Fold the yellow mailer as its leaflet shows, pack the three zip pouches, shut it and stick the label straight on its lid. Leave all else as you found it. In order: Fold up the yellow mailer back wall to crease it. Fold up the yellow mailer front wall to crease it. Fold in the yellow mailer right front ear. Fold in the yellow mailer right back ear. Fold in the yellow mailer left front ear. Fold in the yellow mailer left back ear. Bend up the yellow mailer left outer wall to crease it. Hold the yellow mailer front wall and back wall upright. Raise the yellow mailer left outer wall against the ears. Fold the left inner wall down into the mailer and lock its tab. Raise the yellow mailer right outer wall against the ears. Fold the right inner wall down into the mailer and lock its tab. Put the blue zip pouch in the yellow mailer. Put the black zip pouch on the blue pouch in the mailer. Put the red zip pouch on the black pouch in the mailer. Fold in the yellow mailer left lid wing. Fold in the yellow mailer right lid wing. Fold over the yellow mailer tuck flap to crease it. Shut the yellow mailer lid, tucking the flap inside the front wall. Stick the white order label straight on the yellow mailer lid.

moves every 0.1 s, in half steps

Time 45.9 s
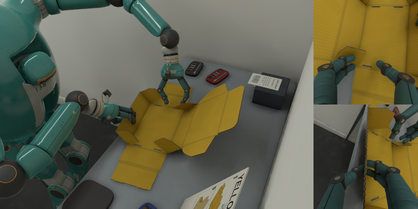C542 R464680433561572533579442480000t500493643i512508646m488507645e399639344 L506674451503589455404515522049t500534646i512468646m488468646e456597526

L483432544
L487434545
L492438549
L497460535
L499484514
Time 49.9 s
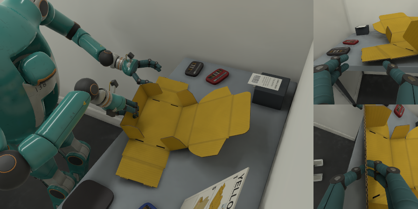C542 R467671432545581538589461477000t500493643i512508645m488507645e406629343 L485679498591525468463518409080t500549646i512452647m488452646e381653571

hold
hold
L501504498
L507518498498494499500e486528472
R498504499500500497500 L515530493497490498500e473552446
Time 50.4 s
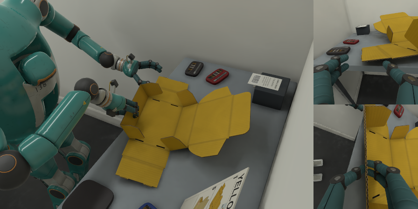C542 R467671432546580538589460477000t500493643i512508646m488507645e406629343 L486682498592525470466517408080t500549646i512452647m488452646e380656569

R493518500497500488500 L531526488497490498500e486554435
R488536503493500475500 L545510486497492498500t500499500m500501500e513540445
R488546503493498472500 L534494488494494501500e523518472
R490548503494498478500 L511488491492496507500i500501500
R494528501498500486500t500519489i500479488m500486493 L499482492491496509500t500499500
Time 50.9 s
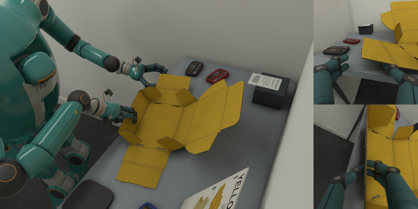C542 R465680433560572535580443480000t500493643i512508645m488507645e400638343 L493682495593525475471512405079t500549646i512453647m488453646e381664558

L496484492489496509500t500498500i500502500m500502500
L495480486483496513500t500496500i500503500m500504500
L494474481479494519500t500490500i500508500m500508500
L494470474475496524500t500483498i500513499m500514499
L494472468474498526500t500482498i500515499m500515499
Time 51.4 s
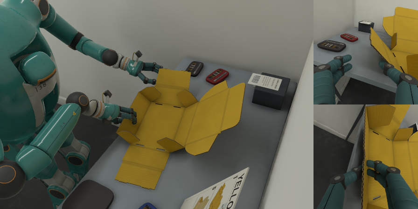C542 R465680433561571534579442479000t500493643i512508645m488508645e398639344 L491676490590535473475491404056t500535645i512462646m488462646e386662559

L493474465474502526500t500505500i500498500m500498500e541484508
L495476459474504526500t500511501i500495501m500495501e542484503
L499478457474506526500t500516502e536494492
L503482458472506524500i500499500m500499500e529502481
L508488459472508524500e531500485
